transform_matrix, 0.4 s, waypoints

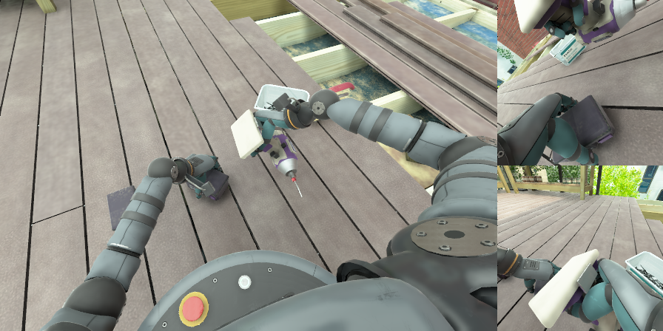R 466 -200 173, -10 55 -83, 99 9 -6, 20, tips 22 18 125, 21 58 123, 5 48 111, -12 53 114, -32 59 112. L 485 -65 41, 0 0 -100, -60 80 0, 93, tips 15 6 124, 21 -103 125, 4 -101 125, -13 -102 122, -28 -100 105. Head -25 56. Camera 116 -29 652, 50 -24 -83, -42 -91 0
right matrix: -0.036 0.994 -0.101 0.466 0.829 0.086 0.552 -0.200 0.557 -0.063 -0.828 0.173; gripper: 0.020; thumb: 0.022 0.018 0.125; index: 0.021 0.058 0.123; middle: 0.005 0.048 0.111; ring: -0.012 0.053 0.114; little: -0.032 0.059 0.112
left matrix: -0.797 -0.604 0.001 0.485 -0.604 0.797 -0.001 -0.065 0.000 -0.002 -1.000 0.041; gripper: 0.093; thumb: 0.015 0.006 0.124; index: 0.021 -0.103 0.125; middle: 0.004 -0.101 0.125; ring: -0.013 -0.102 0.122; little: -0.028 -0.100 0.105
head: -0.437 0.978

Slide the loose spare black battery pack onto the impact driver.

right matrix: -0.034 0.994 -0.106 0.466 0.839 0.086 0.537 -0.201 0.542 -0.071 -0.837 0.175; gripper: 0.005; thumb: 0.020 0.030 0.124; index: 0.021 0.052 0.122; middle: 0.005 0.041 0.106; ring: -0.011 0.049 0.111; little: -0.024 0.049 0.108
left matrix: -0.797 -0.604 0.002 0.485 -0.604 0.797 -0.001 -0.065 -0.001 -0.002 -1.000 0.042; gripper: 0.080; thumb: 0.015 -0.004 0.124; index: 0.021 -0.102 0.126; middle: 0.004 -0.093 0.125; ring: -0.013 -0.095 0.122; little: -0.028 -0.096 0.106
head: -0.439 0.978
